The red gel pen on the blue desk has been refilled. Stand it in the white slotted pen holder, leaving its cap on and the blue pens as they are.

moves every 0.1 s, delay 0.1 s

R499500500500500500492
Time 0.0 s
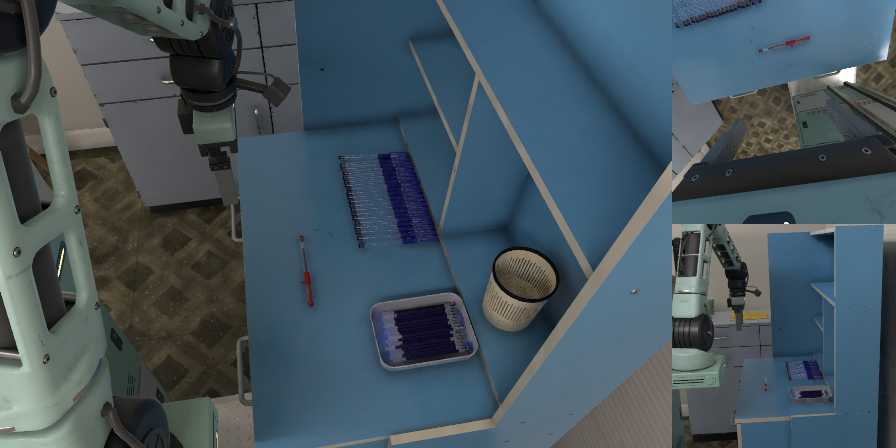C551 R459630379500600500517500402110e449521311

R501501499500497500500
R504504497500493500484
R508508494500488500500
R511512492500483500488
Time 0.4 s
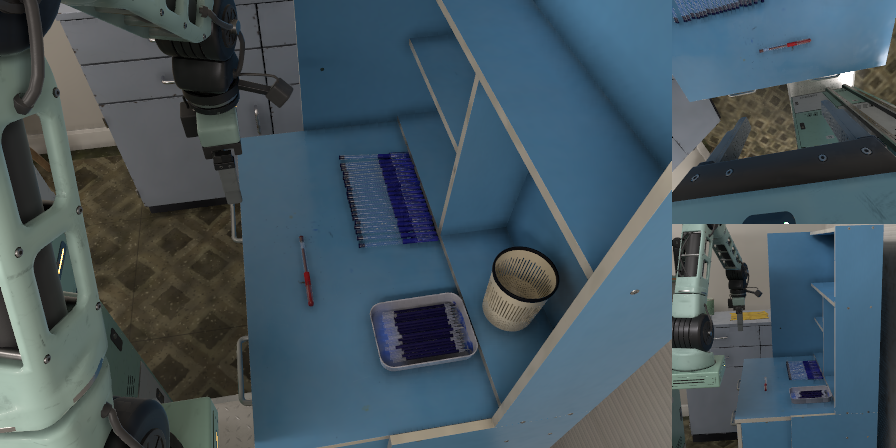C551 R461632378500600500526500403094e450521311

R513514491500480500500
R513515491500479500492
R514516491500479500500
R514517491500479500492
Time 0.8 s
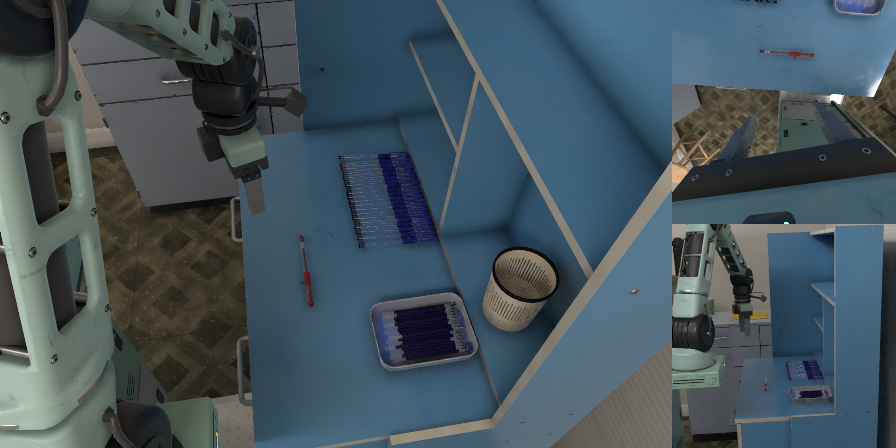C551 R466637375500600500549500413079e453522312

R514518491500480500500
R513518491500480500492
R513519491500479500500
R513520491500479500493
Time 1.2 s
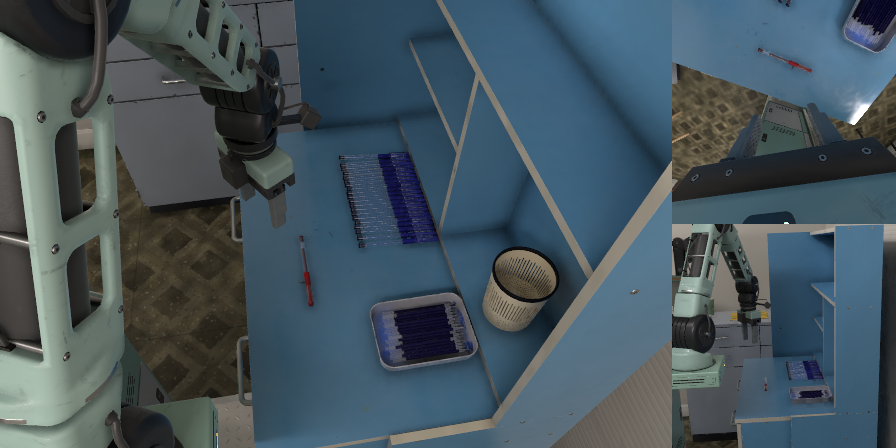C551 R472645371500600500574500433063e459524315

R513521491500479500500
R513521491500480499492
R512521492500480499500
R512521492500479500492
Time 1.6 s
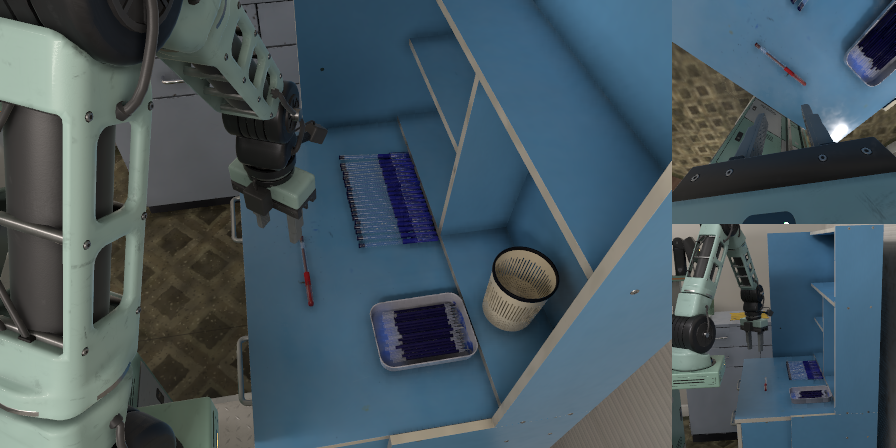C551 R477653368500600500589500453048e463526318

R511522492500479500500
R511522493500479500500
R509522494500480500500
R508522494500480500500
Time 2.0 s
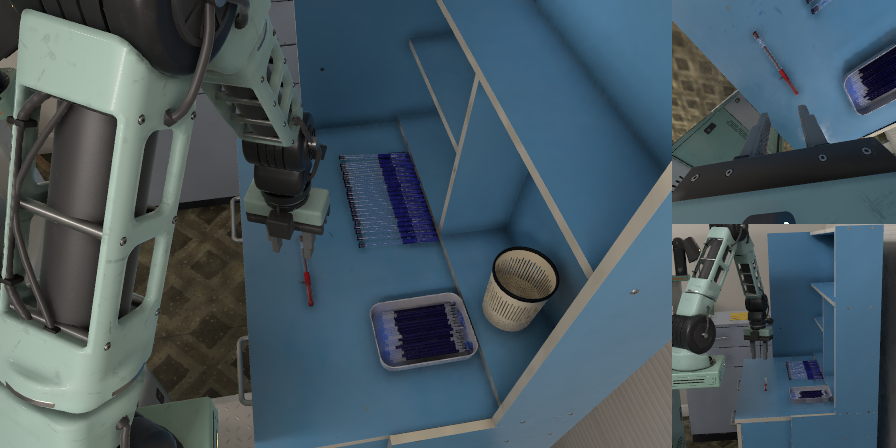C551 R482663365500600500599500485040e472531323

R507522494500480500500
R506522495500479500500
R506523496500483500500
R504524497500488500500
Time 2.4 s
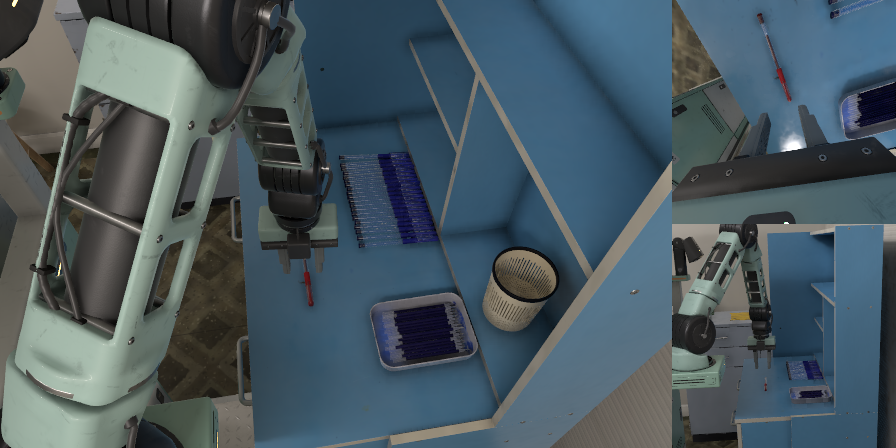C551 R485671363500600499600500509040e477535326

R503522498
R501517499501498499500
R500510499
R499504499500500500500
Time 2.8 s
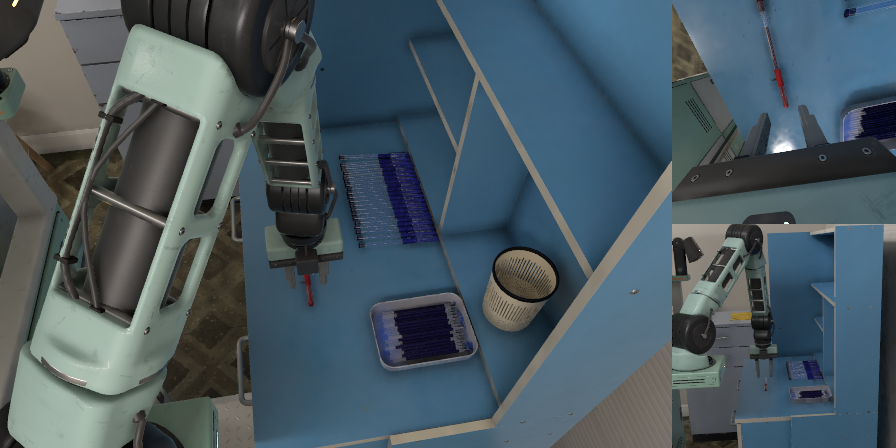C551 R486680362500600500599500517040e480541332

R500500500
hold
hold
hold
hold
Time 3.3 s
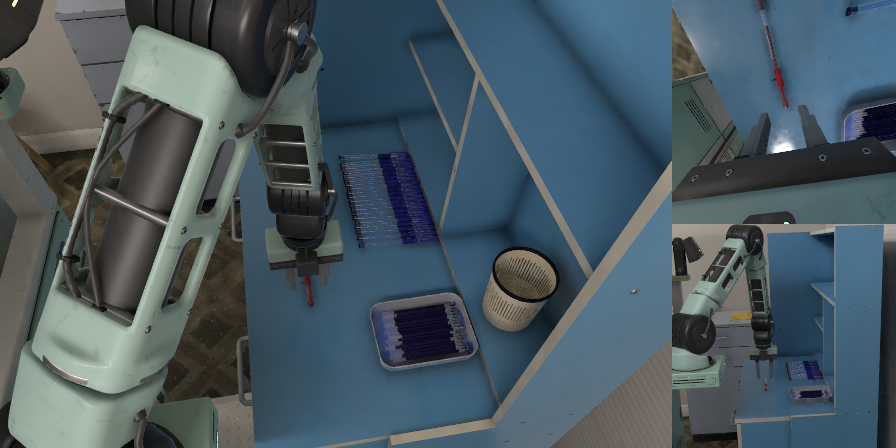C551 R486680362500600500599500517040e480542332

R499499500
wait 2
R499501500
R500511500
R500522500
R500529499500499500500
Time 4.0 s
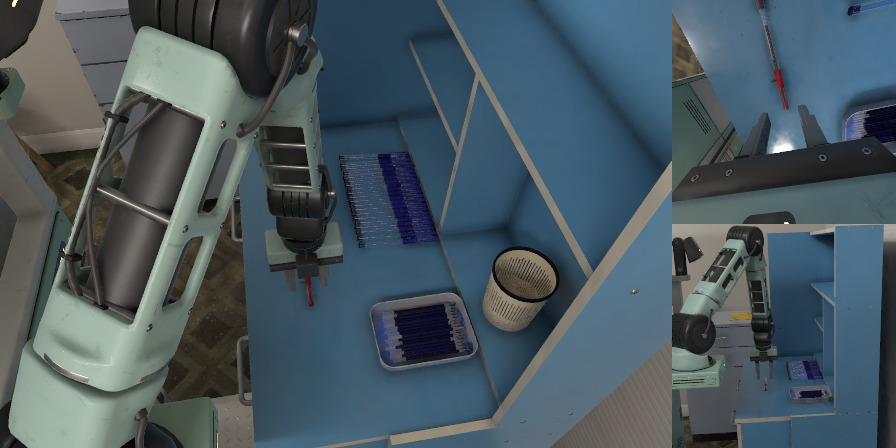C551 R486684362500600500599500517040e481545335

R500528499
R500521499
R499513500
hold
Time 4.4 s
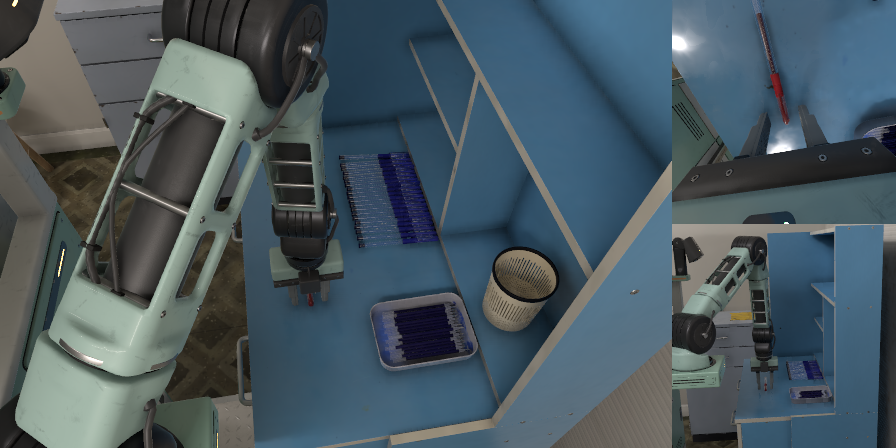C551 R486693362500600500598500518040e482552341

R499502500
hold
R499500500500500500460
hold
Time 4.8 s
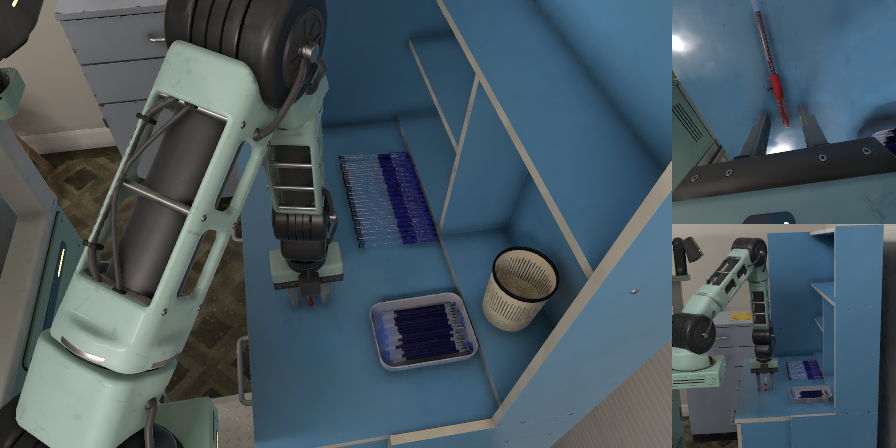C551 R486694362500600500598500518040e482552342

hold
R500499500
hold
hold
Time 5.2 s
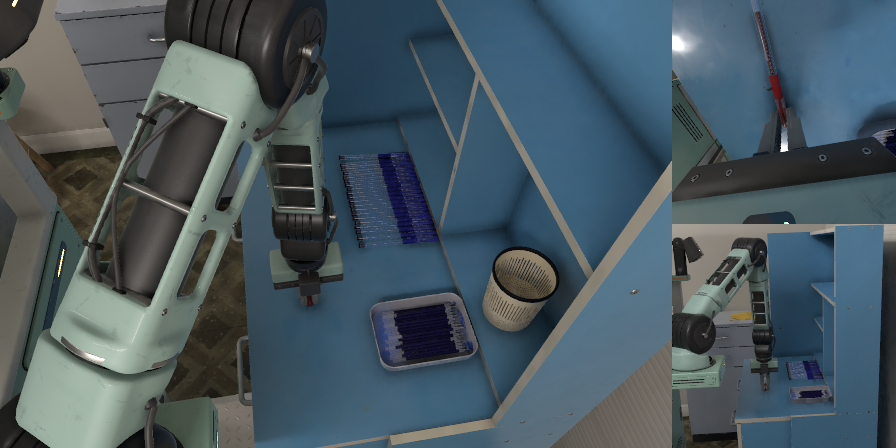C551 R486694362500600500598500518010e482552342

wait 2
R500487499498499498500
R501474499496498496500
R505461500493497493500
R510456500489496491500
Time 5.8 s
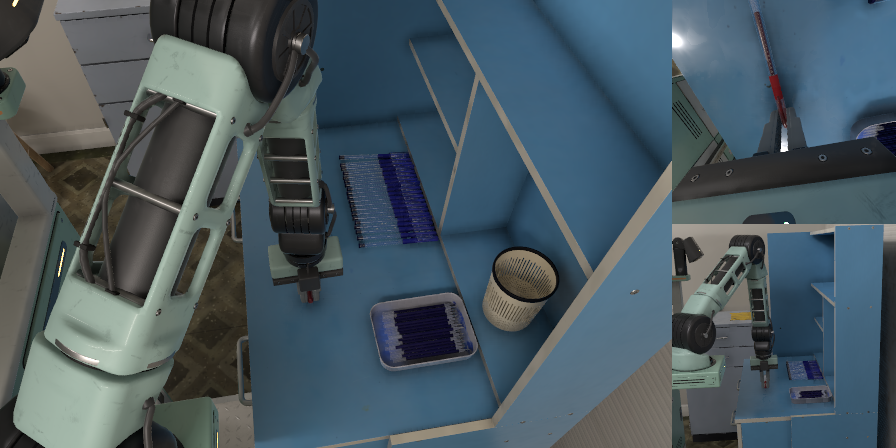C551 R487689362502600498598498519010e479548340

R516452500487495489500
R519453499486495488500
R524455499487495488500
R527457499487494488500
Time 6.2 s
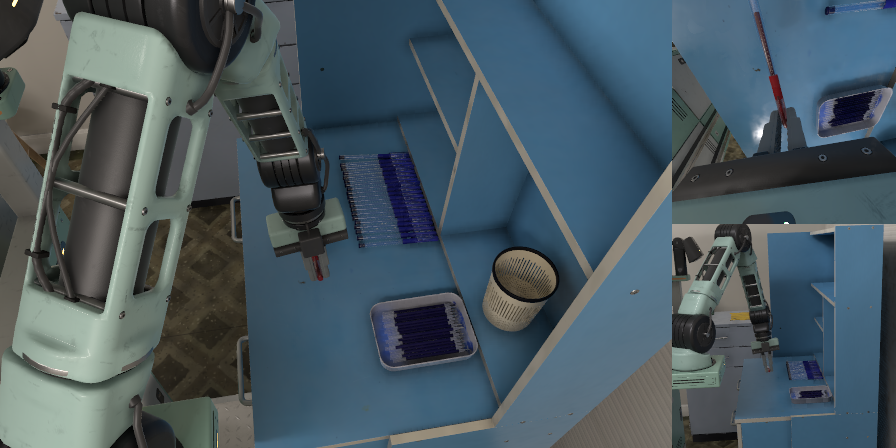C551 R492671362517597483596488526010e468539334

R531459498487494489500
R534461498486495488500
R536463498486495488500
R536466497487495489500
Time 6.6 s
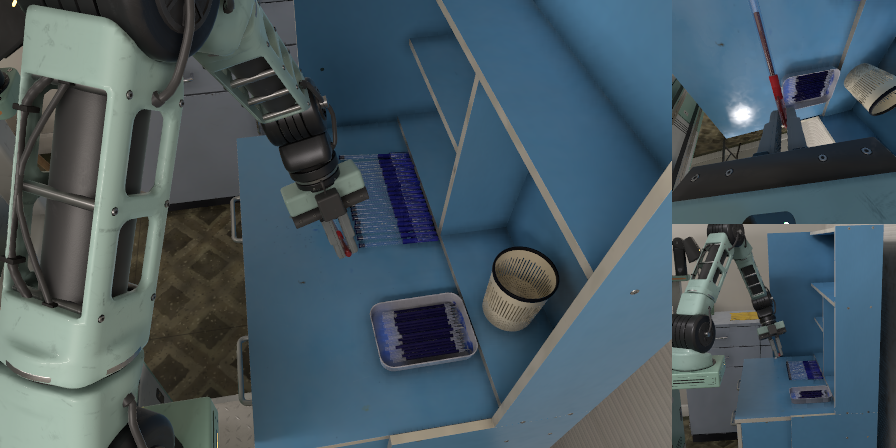C551 R504655362533589468591479536010e464535332

R532473497489495491500
R524481498492496493500
R513490499496498495500
hold
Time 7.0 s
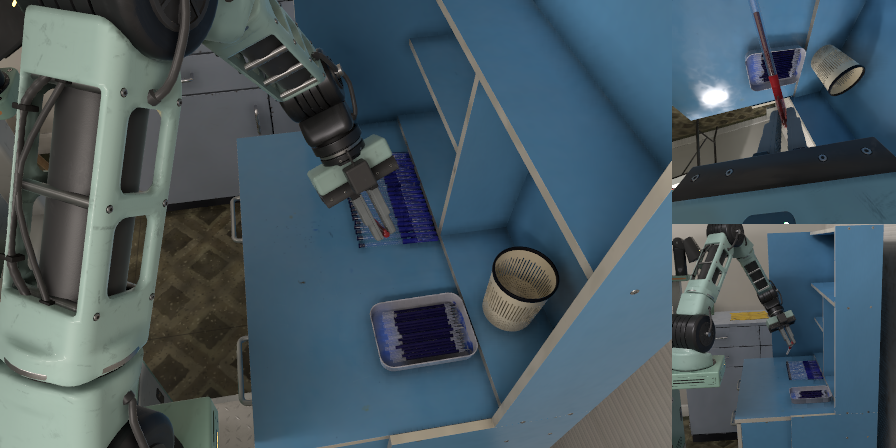C551 R518643361547578458585473546010e463536333

hold
hold
R499499500
R501498500499500500500
R510492499496499497500
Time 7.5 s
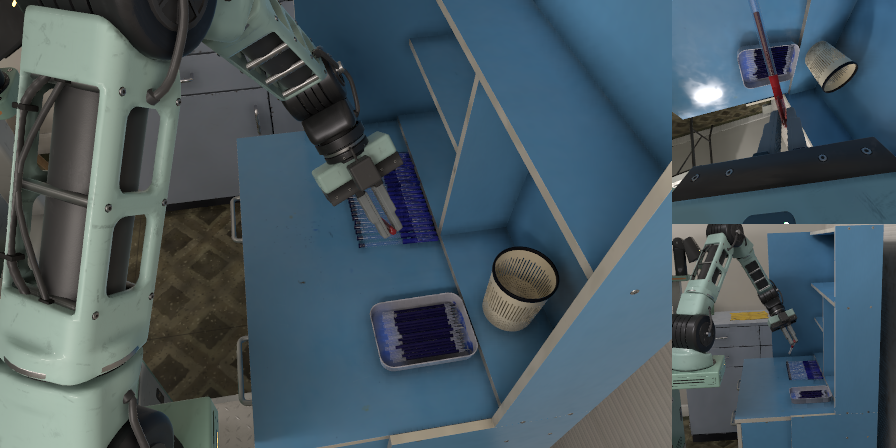C551 R518643361548577458584472546010e463536333

R521485497493497494500
R533478496490495491500
R541475494487494489500
R544475494486494487500
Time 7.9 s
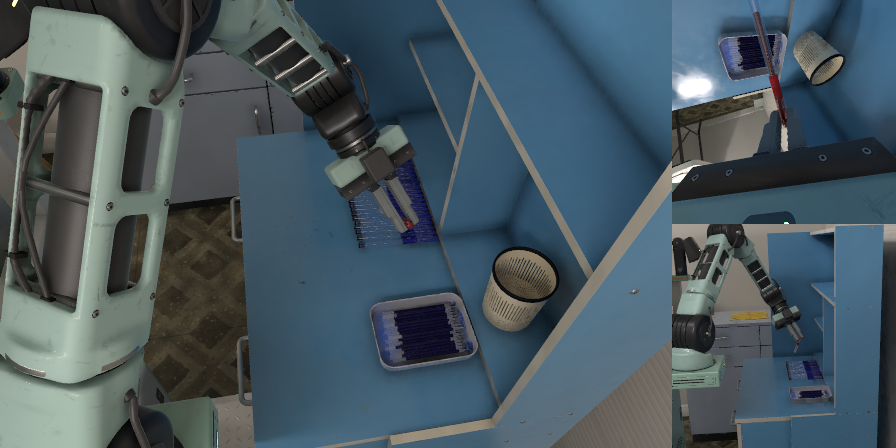C551 R526638360555570454581471551010e464537334

R544476493486494487500e501513514
R542480492486494487500
R540482491485494487500
R537486490485493487500
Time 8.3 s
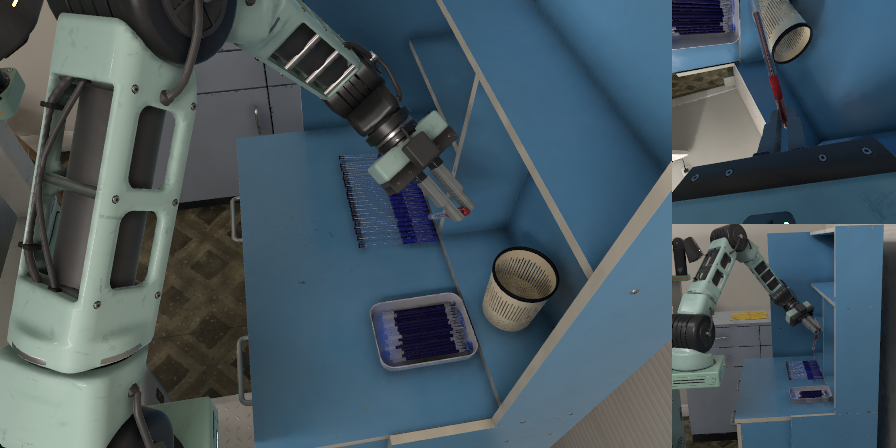C551 R544629358569550447571469563010e465542339

R534489489486493487500
R528492489487494488500
R523495488488495490500
R522500486492497493500
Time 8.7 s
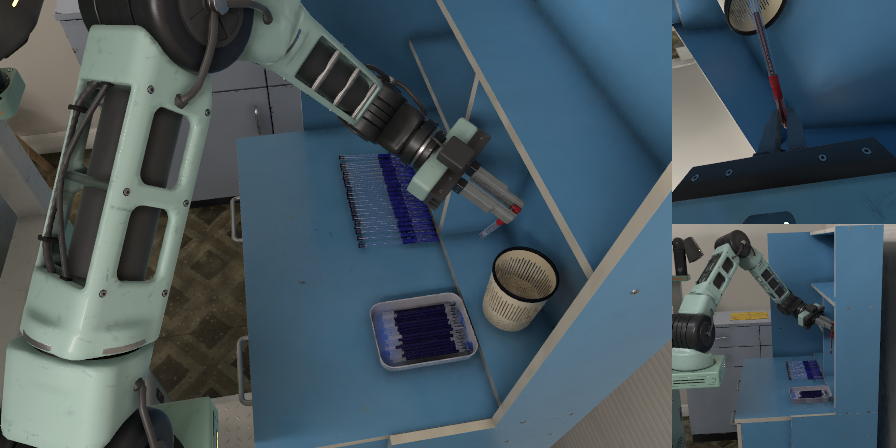C551 R558624354580526446560471575010e466548345

R523507483496498496500
R520517484
R514528488
R509538493
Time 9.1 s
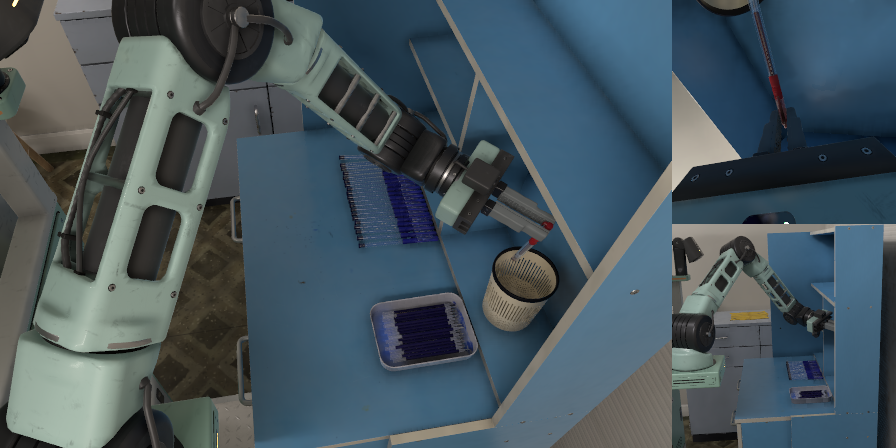C551 R568628348583516447555473579010e471556349

R506542495
R503544498
R501542498
R500535499
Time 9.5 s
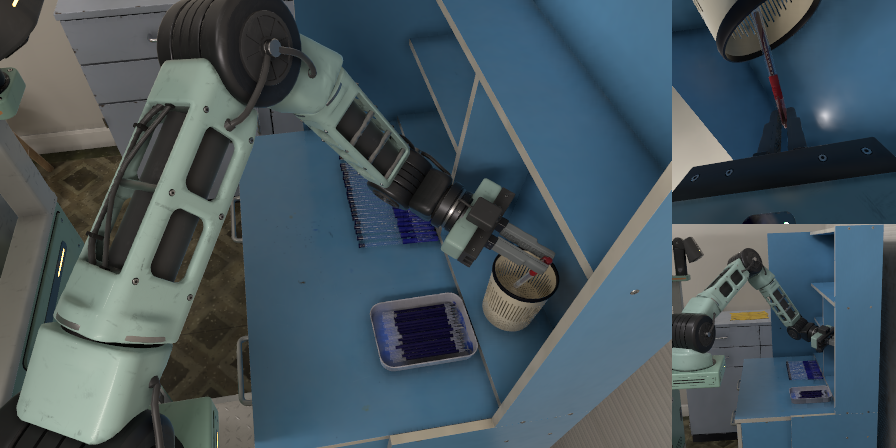C551 R570643346583516447555472579010e475566354

R499527499
R499517500
R499511500
hold
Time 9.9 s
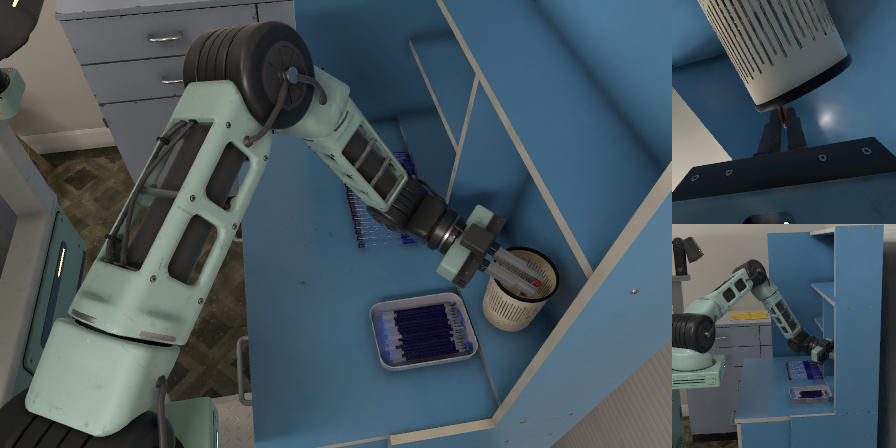C551 R570655346583516447555472579010e477575358

hold
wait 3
R499499500500500500531
hold
hold
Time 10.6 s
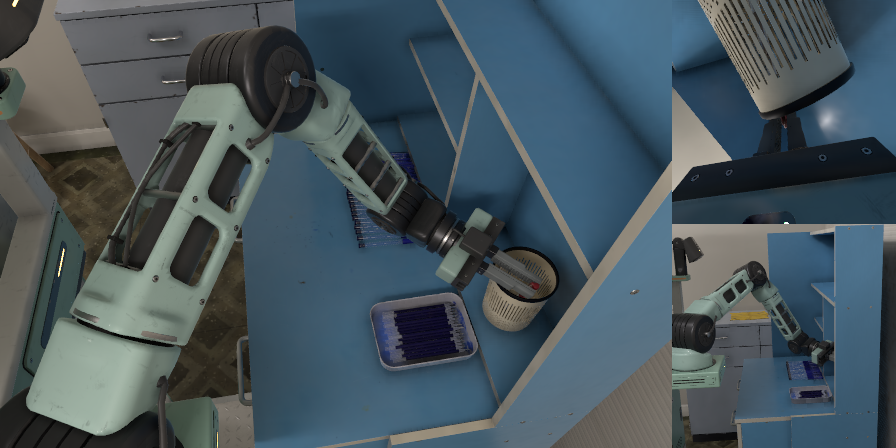C551 R570657346583517447555473579010e477576358

hold
hold
hold
hold
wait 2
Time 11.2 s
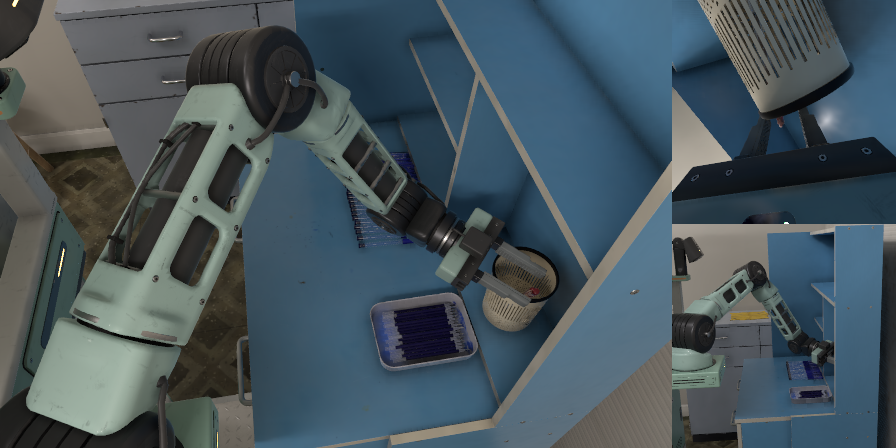C551 R570657346583517447555473579041e477576358

hold
R495498502
R487495508
R476491516
R466488522
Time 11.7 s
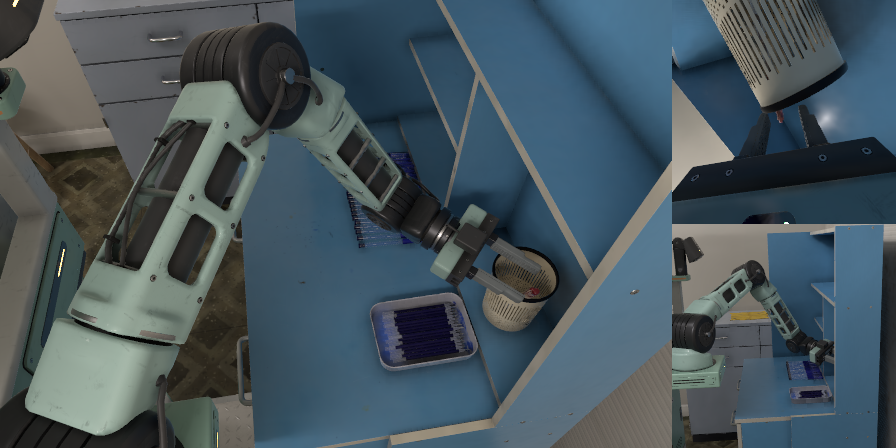C551 R566655349583517447555472579041e474574358

R461487525
R461487524
R467489520
R473490517
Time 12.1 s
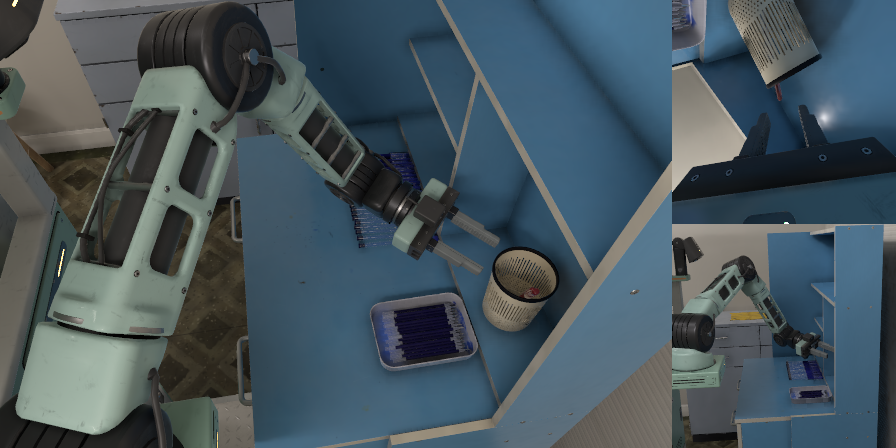C551 R552651357584517448555473579041e467571359

R482494511
R491497505
hold
hold
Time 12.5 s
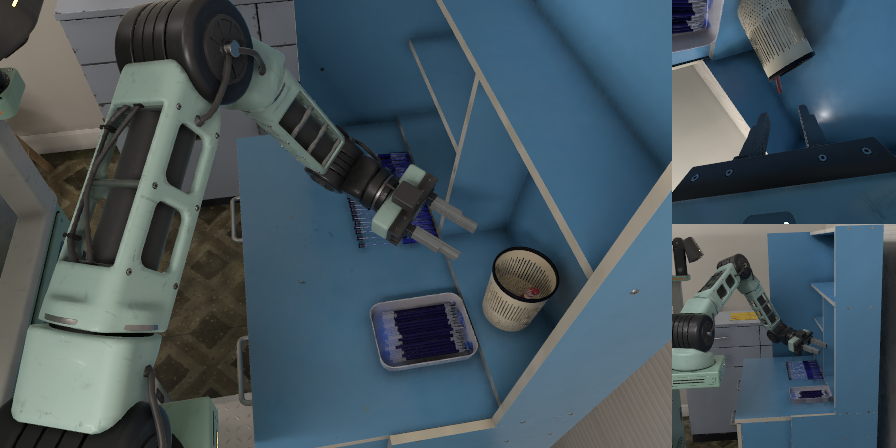C551 R546649361583517447555473579041e462569359

hold
hold
hold
R499499500
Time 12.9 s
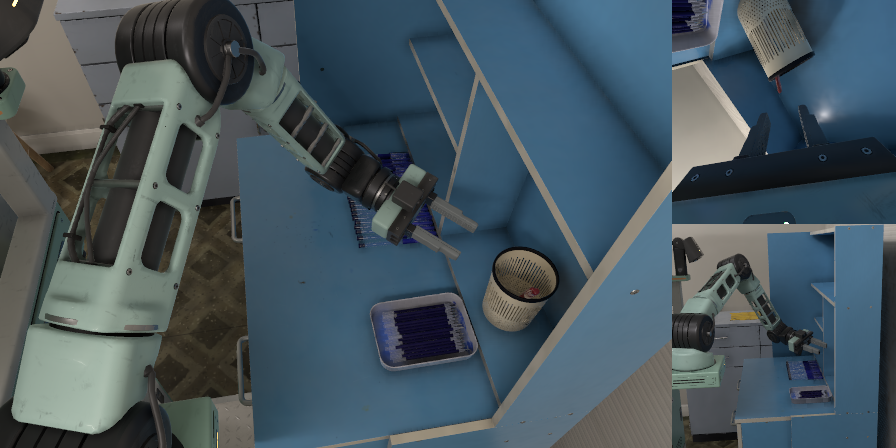C551 R546649361583517447555473579041e462569359

hold
hold
hold
hold
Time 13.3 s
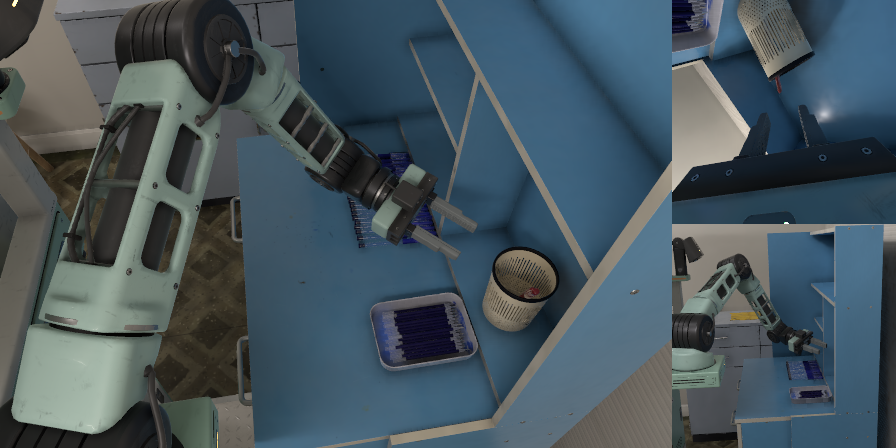C551 R546649361583517447555473579041e462569359

done
